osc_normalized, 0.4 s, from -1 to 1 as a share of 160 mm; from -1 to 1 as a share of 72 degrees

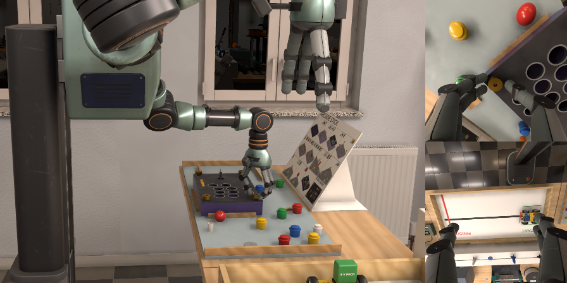R 330 -399 534, 0 0 -100, 0 100 0, 126, tips 0 -75 146, 12 74 147, -12 74 147. L 449 496 80, 0 -1 -100, -72 69 0, 30, tips 0 24 145, 12 -23 146, -12 -23 146. Base. Camera 101 -1175 649, 12 97 -23, 99 -12 2

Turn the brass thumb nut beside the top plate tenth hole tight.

[0.000, 0.000, 0.000, 0.000, 0.000, 0.000, -1.00, 0.000, 0.000, 0.000, 0.000, 0.000, 0.000, 0.000, 0.000, 0.000, 0.000, -0.007, -0.004, 0.002, 0.001, 0.687, 0.52, 0.000, 0.000, 0.000, 0.000, 0.000, 0.000, 0.000, 0.000, 0.000, 0.000, 0.000, 0.000]
